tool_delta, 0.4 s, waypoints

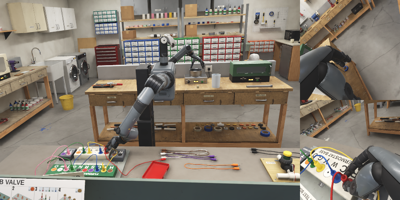R -318 797 1332, -70 66 -27, -20 18 96, 0, tips 16 35 123, 25 59 125, 6 45 63, -14 43 57. L 450 510 2355, 0 100 0, -99 0 13, 96, tips 17 13 122, 29 -106 123, 6 -107 125, -18 -107 121. Base. Camera 868, -2 33 94, 100 5 0

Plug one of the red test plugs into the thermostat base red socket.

R495500505500500500501t503519494i499483493m500500500r500499501 L500500500 B500500500
